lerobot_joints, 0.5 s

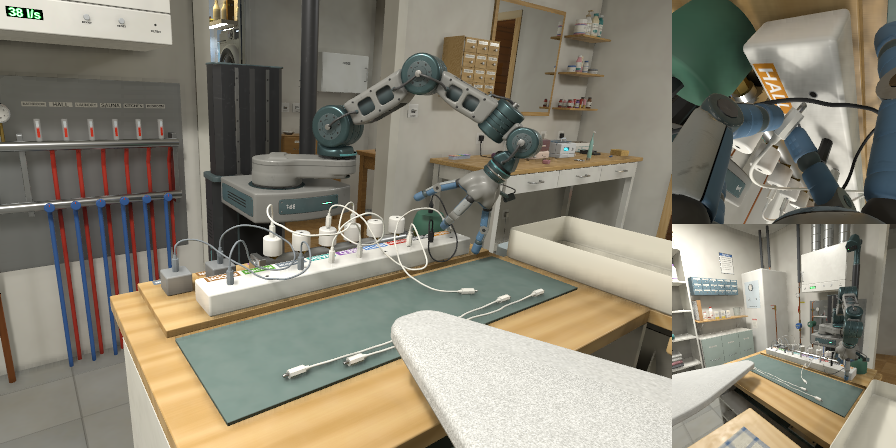R joints -62 31 51 76 8 89 82, 420 304 879, -50 -30 -81, 52 -85 0, 8, tips 0 -14 157, 98 0 156, 0 14 157, -97 0 156. Torso joints 586. Base. Camera 1180 -541 1180, -80 53 -28, 54 84 4
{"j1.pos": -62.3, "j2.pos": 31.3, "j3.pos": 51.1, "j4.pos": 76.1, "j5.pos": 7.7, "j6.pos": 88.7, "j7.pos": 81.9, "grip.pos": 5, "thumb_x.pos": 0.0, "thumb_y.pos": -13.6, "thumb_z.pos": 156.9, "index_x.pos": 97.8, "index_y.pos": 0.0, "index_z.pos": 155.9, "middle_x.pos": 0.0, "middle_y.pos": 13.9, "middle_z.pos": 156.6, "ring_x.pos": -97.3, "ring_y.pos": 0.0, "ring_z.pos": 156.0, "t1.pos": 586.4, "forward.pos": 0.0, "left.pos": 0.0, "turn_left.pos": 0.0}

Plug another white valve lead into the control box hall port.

{"j1.pos": -61.8, "j2.pos": 30.9, "j3.pos": 53.3, "j4.pos": 74.6, "j5.pos": 7.4, "j6.pos": 87.9, "j7.pos": 82.2, "grip.pos": 0, "thumb_x.pos": 0.0, "thumb_y.pos": -6.6, "thumb_z.pos": 152.9, "index_x.pos": 97.7, "index_y.pos": 0.0, "index_z.pos": 156.0, "middle_x.pos": 0.0, "middle_y.pos": 3.4, "middle_z.pos": 151.6, "ring_x.pos": -97.2, "ring_y.pos": 0.0, "ring_z.pos": 156.1, "t1.pos": 586.4, "forward.pos": 0.2, "left.pos": 0.0, "turn_left.pos": 0.0}
